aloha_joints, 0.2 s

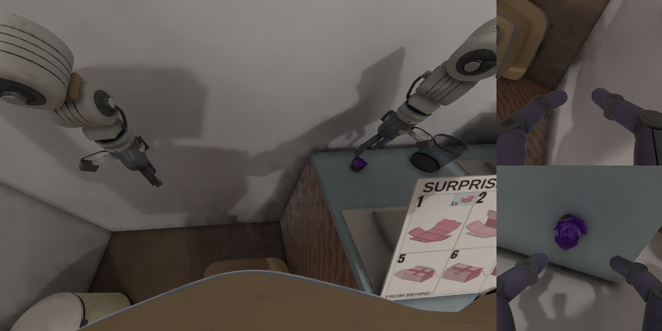R joints 122 52 -128 92 -68 15 19, 440 -415 936, 13 5 -99, -34 94 0, 63, tips 0 -40 146, 0 39 147. L joints 130 30 -127 122 -59 14 31, 368 238 954, 11 0 -99, 82 57 9, 24, tips 0 21 146, 0 -20 147. Torso joints 475. Base. Head -3 53. Camera 98 -6 1336, 60 -3 -80, -6 -100 0
[2.270, 0.521, -2.215, 2.122, -1.036, 0.241, 0.541, 0.19, 0.000, 0.021, 0.146, 0.000, -0.020, 0.147, 2.130, 0.902, -2.231, 1.609, -1.192, 0.269, 0.330, 0.50, 0.000, -0.040, 0.146, 0.000, 0.039, 0.147, 0.475, 0.000, 0.000, 0.000, -0.058, 0.918]

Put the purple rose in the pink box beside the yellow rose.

[2.271, 0.521, -2.214, 2.121, -1.037, 0.243, 0.541, 0.19, 0.000, 0.021, 0.146, 0.000, -0.020, 0.147, 2.066, 0.927, -2.217, 1.537, -1.170, 0.248, 0.241, 0.50, 0.000, -0.040, 0.146, 0.000, 0.039, 0.147, 0.474, 0.000, 0.000, 0.000, -0.059, 0.918]
